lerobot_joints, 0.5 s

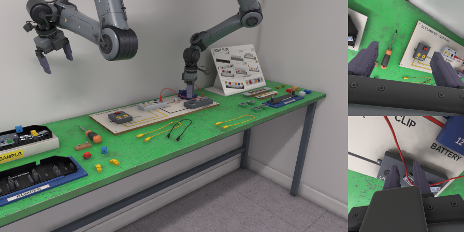R joints 22 44 -63 88 -55 -40 58, 330 -268 868, 0 0 -100, 77 -64 0, 26. L joints -26 -10 27 139 74 -115 113, 216 367 1098, 36 -19 -91, 45 -82 35, 94. Torso joints 675. Base. Camera -950 412 1320, 84 -39 -37, -41 -91 2
{"right_j1.pos": 21.8, "right_j2.pos": 44.5, "right_j3.pos": -62.8, "right_j4.pos": 87.7, "right_j5.pos": -55.4, "right_j6.pos": -40.4, "right_j7.pos": 58.0, "right_grip.pos": 28, "left_j1.pos": -26.3, "left_j2.pos": -9.6, "left_j3.pos": 27.3, "left_j4.pos": 138.7, "left_j5.pos": 74.4, "left_j6.pos": -114.6, "left_j7.pos": 112.9, "left_grip.pos": 100, "t1.pos": 674.8, "forward.pos": 0.0, "left.pos": 0.0, "turn_left.pos": 0.0}

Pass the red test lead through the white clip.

{"right_j1.pos": 21.5, "right_j2.pos": 43.5, "right_j3.pos": -63.4, "right_j4.pos": 85.3, "right_j5.pos": -53.3, "right_j6.pos": -39.9, "right_j7.pos": 56.1, "right_grip.pos": 1, "left_j1.pos": -26.3, "left_j2.pos": -9.6, "left_j3.pos": 27.4, "left_j4.pos": 138.7, "left_j5.pos": 74.4, "left_j6.pos": -114.7, "left_j7.pos": 112.9, "left_grip.pos": 100, "t1.pos": 674.8, "forward.pos": 0.0, "left.pos": 0.0, "turn_left.pos": 0.0}
